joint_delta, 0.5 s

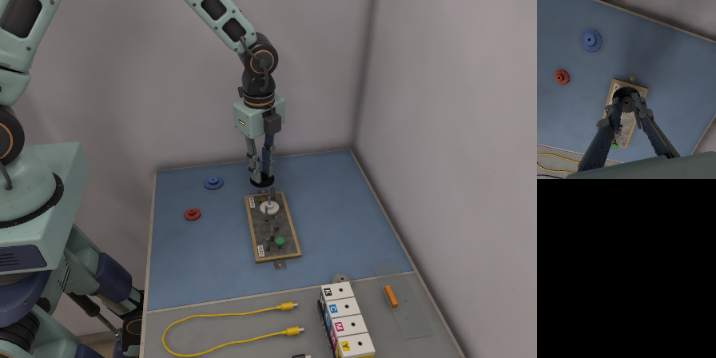R joints -31 35 -13 109 13 37 65, 471 164 923, 0 1 -100, 83 56 1, 21. Torso joints 412. Camera 411 -572 1515, 8 76 -64, 99 -12 -2

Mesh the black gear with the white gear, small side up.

R516497450530546488600490
